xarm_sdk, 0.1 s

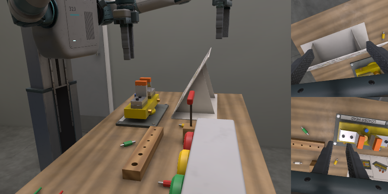R 421 -90 282, 2 1 -100, -19 98 1, 32. L 706 218 339, 0 0 -100, 0 -100 0, 128. Base. Camera 915 -899 387, -45 85 -27, 89 46 -4
right.set_servo_cartesian([420.7, -89.6, 282.1, 179.7, 1.0, -169.0])
right.set_gripper_position(212)
left.set_servo_cartesian([706.2, 218.2, 338.8, -180.0, 0.1, 0.1])
left.set_gripper_position(850)
base.move(0.0, 0.0, 0.0)

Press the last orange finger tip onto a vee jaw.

right.set_servo_cartesian([420.4, -121.0, 284.3, 180.0, 0.7, -169.0])
left.set_servo_cartesian([706.3, 217.9, 338.9, -179.9, 0.1, 0.0])
base.move(0.1, 0.1, 0.0)
